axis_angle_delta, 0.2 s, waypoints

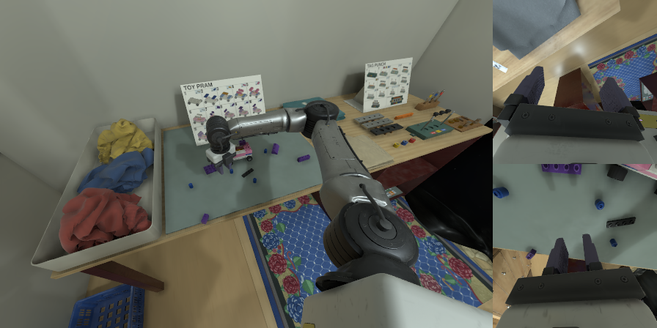R 430 -443 112, 0 0 -100, -44 -90 0, 27. L 366 446 307, 0 0 -100, 0 -100 0, 94. Head -69 47. Camera 189 -74 594, 25 -63 -73, -93 -36 0

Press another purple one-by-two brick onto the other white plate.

right position: -0.1 6.5 -0.2; rotation: 0.01 0.01 -1.00 20.5
left position: 0.0 0.0 0.0; rotation: -0.58 -0.44 0.69 0.1
